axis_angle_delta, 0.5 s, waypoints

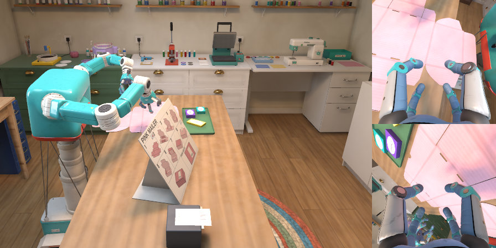R 508 -78 127, 19 56 -81, -98 8 -17, 59, tips 0 -36 123, 36 0 123, 0 36 123, -36 0 123. L 354 193 110, 0 -68 -74, -53 -62 57, 59, tips 0 36 123, 37 0 123, 0 -37 123, -36 0 123. Base. Camera 528 -1669 773, 10 90 -43, 99 -11 1

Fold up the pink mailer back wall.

right position: 5.1 1.9 -3.8; rotation: 0.41 -0.45 0.79 35.7; gripper: 5.9; thumb: 0.0 0.0 0.0; index: 0.0 0.0 0.0; middle: 0.0 0.0 0.0; ring: 0.0 0.0 0.0
left position: -5.2 3.9 -5.3; rotation: -0.59 -0.59 -0.56 37.4; gripper: 6.0; thumb: 0.0 0.0 0.0; index: 0.1 0.0 0.1; middle: 0.0 -0.1 0.1; ring: -0.1 0.0 0.1
base: 0.0 0.0 0.0
